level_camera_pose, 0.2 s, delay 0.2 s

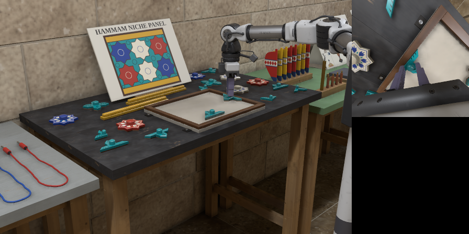R 198 461 1538, 0 100 -1, 3 -1 -100, 28. Base. Camera 504, -1 34 94, 100 2 0
R550615635500600499503499400028 B500500500

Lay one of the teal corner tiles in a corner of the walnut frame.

R563608635500600500488500401028
